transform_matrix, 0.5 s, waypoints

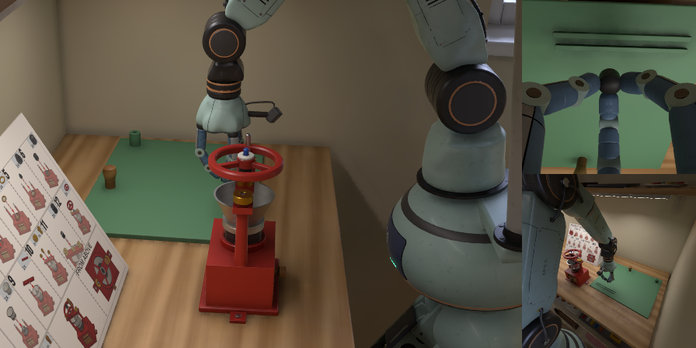R 388 11 83, -1 0 -100, 50 87 0, 13, tips 0 -17 146, 16 9 146, -7 4 146. Base. Camera 312 1267 692, 0 -90 -44, -100 -3 4
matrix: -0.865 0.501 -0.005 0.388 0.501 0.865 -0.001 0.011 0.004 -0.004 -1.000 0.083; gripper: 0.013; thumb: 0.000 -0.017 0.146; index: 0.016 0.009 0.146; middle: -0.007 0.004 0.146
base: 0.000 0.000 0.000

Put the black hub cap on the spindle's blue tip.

matrix: -0.866 0.501 -0.008 0.378 0.501 0.866 -0.001 0.076 0.007 -0.005 -1.000 0.180; gripper: 0.000; thumb: 0.000 -0.004 0.140; index: 0.000 -0.001 0.137; middle: 0.006 -0.003 0.137
